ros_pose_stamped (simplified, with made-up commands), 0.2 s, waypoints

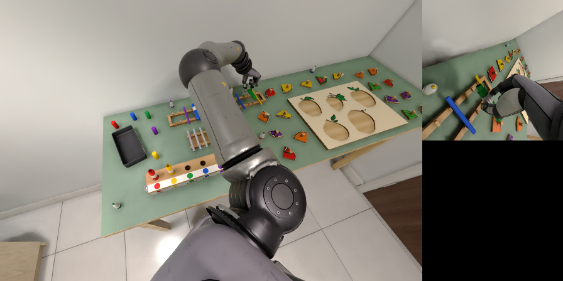R 357 -605 76, -12 12 -99, -43 -90 -5, 6, tips 12 26 104, 13 51 105, 6 37 55, -8 35 49. Base. Head -48 58. Camera 97 -54 578, 35 -39 -85, -75 -66 0
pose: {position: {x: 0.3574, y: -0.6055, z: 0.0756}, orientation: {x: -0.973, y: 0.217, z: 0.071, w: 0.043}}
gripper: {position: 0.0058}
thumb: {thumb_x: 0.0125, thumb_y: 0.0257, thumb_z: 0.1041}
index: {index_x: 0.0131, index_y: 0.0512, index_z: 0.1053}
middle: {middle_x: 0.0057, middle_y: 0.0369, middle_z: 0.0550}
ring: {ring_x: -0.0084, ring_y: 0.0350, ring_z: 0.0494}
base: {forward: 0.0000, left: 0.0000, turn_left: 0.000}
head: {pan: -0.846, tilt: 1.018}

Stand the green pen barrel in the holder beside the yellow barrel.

pose: {position: {x: 0.3510, y: -0.5594, z: 0.1246}, orientation: {x: -0.987, y: 0.096, z: 0.017, w: 0.128}}
gripper: {position: 0.0000}
thumb: {thumb_x: 0.0129, thumb_y: 0.0324, thumb_z: 0.1023}
index: {index_x: 0.0140, index_y: 0.0447, index_z: 0.1035}
middle: {middle_x: 0.0057, middle_y: 0.0368, middle_z: 0.0557}
ring: {ring_x: -0.0084, ring_y: 0.0350, ring_z: 0.0493}
base: {forward: -0.0001, left: -0.0001, turn_left: 0.000}
head: {pan: -0.844, tilt: 1.017}
